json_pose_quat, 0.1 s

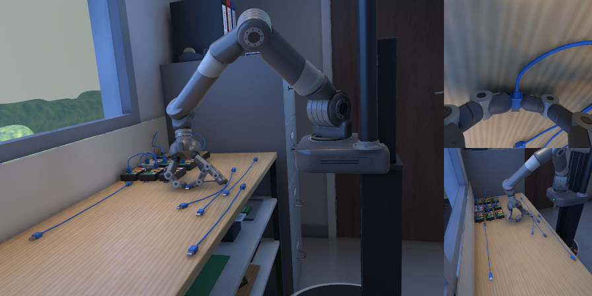R 525 207 7, -15 31 -94, -97 -24 7, 9, tips 0 -20 157, 30 122 159, 0 13 160, -30 115 165. Base. Camera -11 1330 378, 33 -92 -19, -94 -32 -9
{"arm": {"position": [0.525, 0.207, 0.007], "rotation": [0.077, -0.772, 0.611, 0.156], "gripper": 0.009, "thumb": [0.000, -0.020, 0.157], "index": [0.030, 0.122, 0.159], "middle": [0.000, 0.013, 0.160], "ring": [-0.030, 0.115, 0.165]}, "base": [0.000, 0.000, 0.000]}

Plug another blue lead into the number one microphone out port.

{"arm": {"position": [0.528, 0.205, 0.022], "rotation": [0.074, -0.774, 0.612, 0.143], "gripper": 0.000, "thumb": [0.000, 0.002, 0.144], "index": [0.030, 0.114, 0.165], "middle": [0.000, -0.020, 0.134], "ring": [-0.030, 0.107, 0.170]}}
